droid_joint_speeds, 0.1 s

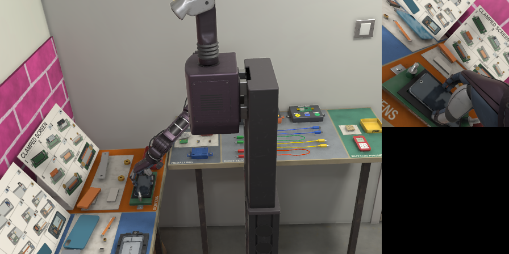R joints 5 42 -56 112 -8 -61 68, 354 -135 30, 0 0 -100, 100 2 0, 51, tips 12 8 105, 20 71 105, 5 71 105, -8 34 55, -18 33 50. Torso joints 836. Base. Camera 0 1174 1072, 9 -85 -51, -100 -6 -8

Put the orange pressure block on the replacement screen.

[-0.01, 0.01, 0.00, 0.01, -0.01, 0.00, 0.01, 0.35, -0.001, -0.015, 0.000, 0.001, 0.015, 0.000, 0.000, 0.000, 0.000, 0.000, 0.000, 0.000, 0.000, 0.000, 0.000, 0.000, 0.000, 0.000, 0.00]
